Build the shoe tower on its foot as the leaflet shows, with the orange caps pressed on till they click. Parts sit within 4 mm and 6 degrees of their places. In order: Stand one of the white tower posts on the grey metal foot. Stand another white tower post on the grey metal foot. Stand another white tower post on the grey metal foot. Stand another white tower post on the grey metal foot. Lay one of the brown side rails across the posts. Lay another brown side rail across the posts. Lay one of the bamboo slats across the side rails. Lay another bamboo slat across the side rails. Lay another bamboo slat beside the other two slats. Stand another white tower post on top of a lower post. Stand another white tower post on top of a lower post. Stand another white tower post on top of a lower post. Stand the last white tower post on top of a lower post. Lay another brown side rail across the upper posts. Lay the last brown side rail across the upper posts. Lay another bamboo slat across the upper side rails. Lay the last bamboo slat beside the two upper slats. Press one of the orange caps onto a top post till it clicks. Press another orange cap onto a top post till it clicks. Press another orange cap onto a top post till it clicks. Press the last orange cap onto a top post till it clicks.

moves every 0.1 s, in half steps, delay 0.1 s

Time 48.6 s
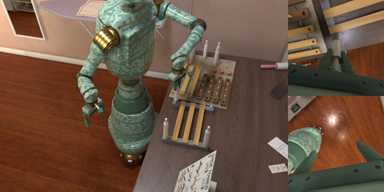C544 R419796510500600500441500419110e398769573 L538786562500600499430500429025e574716623

L499510502
L499510502
L500510500
L500510500
L500510500
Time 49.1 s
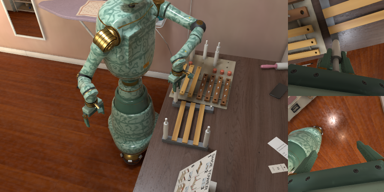C544 R419796510500600500441500419110e398769573 L538789562500600500430500429025e573718623

L500510500
L500510500
L500510500
L500510500
L500508500
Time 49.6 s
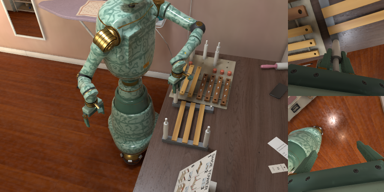C544 R419796510500600500441500419110e398769573 L538792562500600500430500429025e573720623

hold
hold
L500500500
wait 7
L500500500500500500520
hold
hold
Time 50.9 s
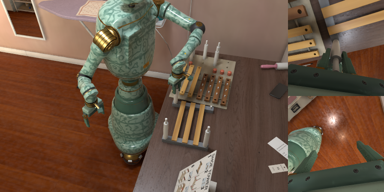C544 R419796510500600500441500419110e398769573 L538792562500600500430500429044e572720623

hold
L499494502
L500474503
L503448503
L505420504
L511406515500502500500
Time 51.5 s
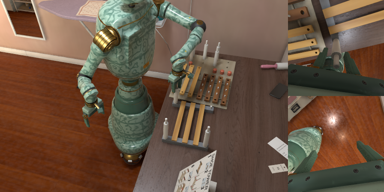C544 R419796510500600500441500419110e398769573 L538787562500600500430500429045e574716624

L537428546500508500500
L565460578502512501500
L579486595502514501500
L581500599502514501500e541510618
L579506601503514500500e530516621
